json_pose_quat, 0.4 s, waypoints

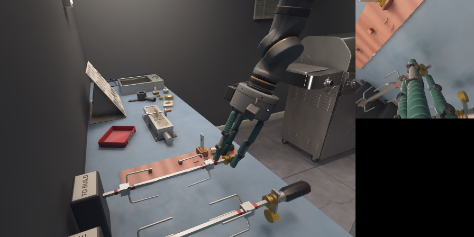R 497 -237 112, 37 -9 -92, -93 -2 -37, 41. Base. Camera 771 155 448, -31 -85 -42, -93 36 -5
{"arm": {"position": [0.497, -0.237, 0.112], "rotation": [0.100, -0.693, 0.695, -0.166], "gripper": 0.041}, "base": [0.000, 0.000, 0.000]}

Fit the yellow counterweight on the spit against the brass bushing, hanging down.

{"arm": {"position": [0.484, -0.242, 0.138], "rotation": [0.113, -0.691, 0.694, -0.171], "gripper": 0.037}}
